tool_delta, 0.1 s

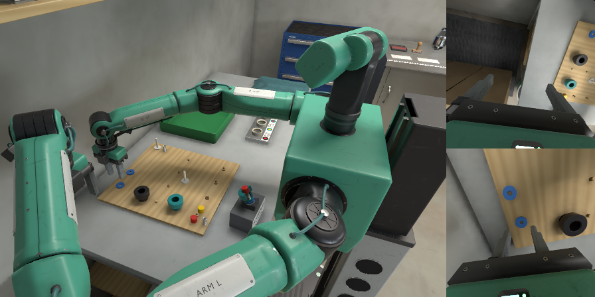R -378 690 758, 1 100 1, 91 -1 -41, 41. L -325 489 419, -1 100 0, 35 0 94, 110. Camera 767, 1 60 80, 100 -2 0

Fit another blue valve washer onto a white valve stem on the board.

R499501534500500500500 L500500500
